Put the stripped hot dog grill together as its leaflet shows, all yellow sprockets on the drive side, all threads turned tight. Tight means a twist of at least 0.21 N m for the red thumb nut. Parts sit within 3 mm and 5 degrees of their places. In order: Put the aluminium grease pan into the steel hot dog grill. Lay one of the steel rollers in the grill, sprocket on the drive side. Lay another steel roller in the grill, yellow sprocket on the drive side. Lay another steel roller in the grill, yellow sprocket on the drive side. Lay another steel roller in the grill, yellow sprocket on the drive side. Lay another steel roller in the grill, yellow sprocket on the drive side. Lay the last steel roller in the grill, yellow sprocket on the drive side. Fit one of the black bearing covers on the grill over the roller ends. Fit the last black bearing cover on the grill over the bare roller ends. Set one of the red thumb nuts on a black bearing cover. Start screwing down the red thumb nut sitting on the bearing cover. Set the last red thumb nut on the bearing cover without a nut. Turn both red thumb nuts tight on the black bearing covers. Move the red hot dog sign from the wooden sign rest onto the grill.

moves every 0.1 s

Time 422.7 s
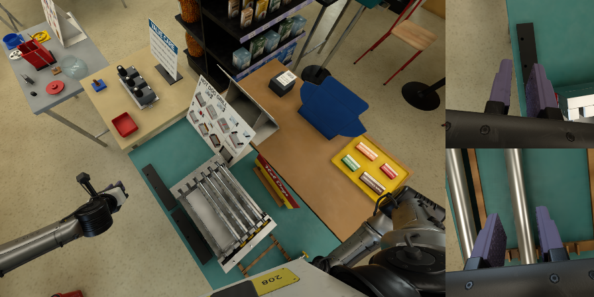C569 R572717187454582465439500579036e633627253 L404663273476578557592500539020e364581202 E483569

R470525477
R475524481
R483523488
R490520493500500499464
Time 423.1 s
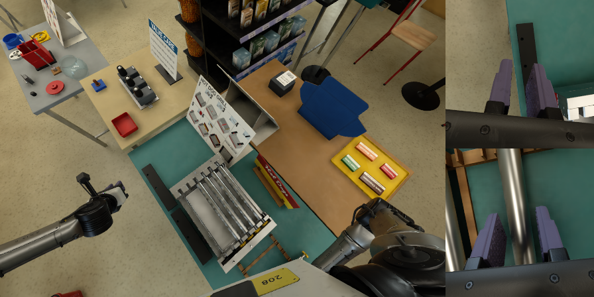C569 R561729179454582466440499580036e622639246 L404663273476578557592500539020e364581202 E483569

R497512497
R499505499
R500501500
hold
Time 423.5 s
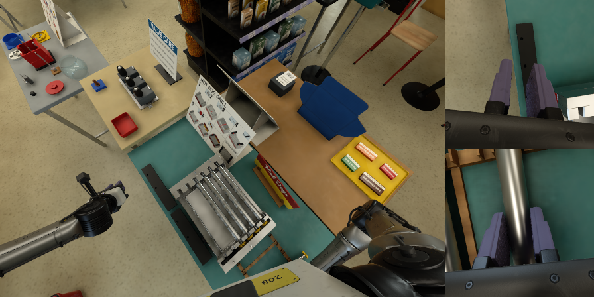C569 R561731178454582466440500580025e620642245 L404663273476578557592500539020e364581202 E483569

hold
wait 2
R500494500
R500485500
R500468501
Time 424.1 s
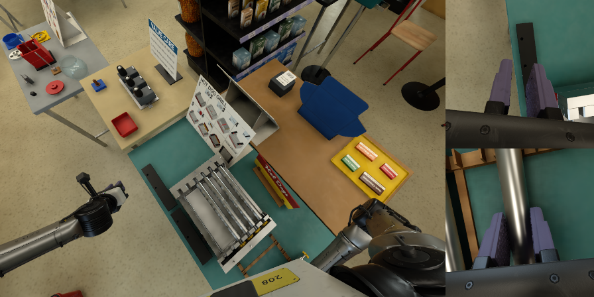C569 R560728178454582466440500580025e620641246 L404663273476578557592500539020e364581202 E483569

R500452500
R501445500
R501445500
R499445500
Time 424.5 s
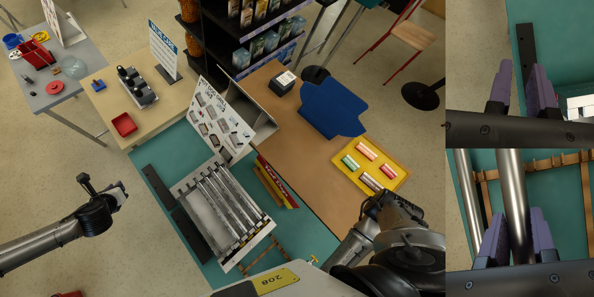C569 R561707178454582466440500580025e627633253 L404663273476578557592500539020e364581202 E483569

R496446503500502501500
R488453511500507501500
R479463520500512500500
R471478526499516500500
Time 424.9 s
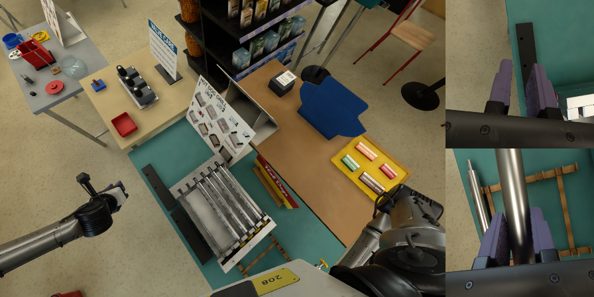C569 R557689182452582469445500584025e632627255 L404663273476578557592500539020e364581202 E483569

R467490529500518501500
R467497531500519501500
R467499531500519500500
R467499532500519500500
